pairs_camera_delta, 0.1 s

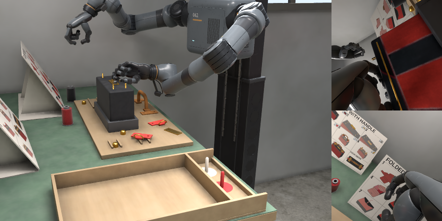R -367 -277 1535, -1 95 32, -93 11 -36, 9, tips 17 29 107, 25 64 109, 6 44 75, -13 40 67. L -184 -124 1420, -56 33 -76, 81 43 -40, 15, tips 17 -24 108, 26 -65 109, 6 -44 74, -13 -40 65. Base. Camera 519, 1 -95 -32

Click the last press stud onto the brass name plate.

R: position x=+0 y=+0 z=+0 grip=+1 thumb thumb_x=+0 thumb_y=+0 thumb_z=+1 index index_x=+0 index_y=+0 index_z=+0 middle middle_x=+0 middle_y=+0 middle_z=+0 ring ring_x=+0 ring_y=+0 ring_z=+0 | L: position x=+0 y=+1 z=+0 rotation rx=+0.0 ry=+0.0 rz=+0.1 grip=-1 thumb thumb_x=+2 thumb_y=+1 thumb_z=+0 index index_x=+0 index_y=+0 index_z=+0 middle middle_x=+0 middle_y=+0 middle_z=+1 ring ring_x=+0 ring_y=+0 ring_z=+1 | base forward=+0 left=+0 turn_left=+0.0
